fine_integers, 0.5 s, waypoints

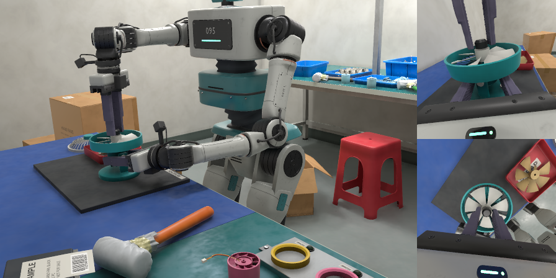R 540 25 151, 0 -1 -100, -87 -49 0, 33. L 542 16 63, 24 -96 -16, -97 -24 0, 59. Base. Camera 1099 1180 463, -59 -76 -27, -78 62 -5
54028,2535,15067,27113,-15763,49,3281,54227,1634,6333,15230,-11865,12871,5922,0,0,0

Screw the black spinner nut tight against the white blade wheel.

54102,2503,15125,31371,373,91,3281,54276,1661,6164,15282,-11863,12818,4943,0,1,1
